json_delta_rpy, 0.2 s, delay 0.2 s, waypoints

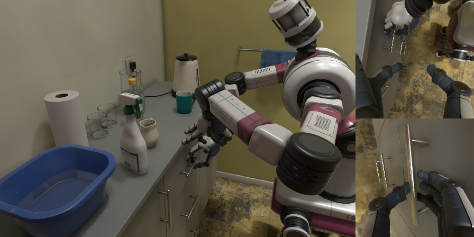R 614 170 84, 56 26 -79, 82 -1 57, 14, tips 0 -15 145, 23 13 147, 0 17 147, -23 6 143. L 502 295 285, 5 -42 -91, -100 -10 0, 45, tips 0 32 145, 23 -100 132, 0 -31 147, -23 -100 132. Camera 316 1086 758, 34 -84 -43, -93 -36 -2

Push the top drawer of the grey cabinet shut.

{"right": {"position": {"x": -32.9, "y": -13.6, "z": 39.4}, "rotation": {"roll": -0.3, "pitch": 0.4, "yaw": 0.1}, "grip": 0.37, "thumb": {"thumb_x": 0.0, "thumb_y": -18.3, "thumb_z": -0.3}, "index": {"index_x": 0.0, "index_y": 17.5, "index_z": 0.0}, "middle": {"middle_x": 0.0, "middle_y": 13.6, "middle_z": -0.4}, "ring": {"ring_x": 0.0, "ring_y": 23.9, "ring_z": 2.9}}, "left": {"position": {"x": 0.1, "y": -0.1, "z": 0.4}, "rotation": {"roll": 0.0, "pitch": -0.1, "yaw": -0.3}, "thumb": {"thumb_x": 0.0, "thumb_y": 0.2, "thumb_z": -0.1}, "index": {"index_x": 0.0, "index_y": -3.4, "index_z": -3.3}, "middle": {"middle_x": 0.0, "middle_y": -0.1, "middle_z": -0.1}, "ring": {"ring_x": 0.0, "ring_y": -3.4, "ring_z": -3.3}}}
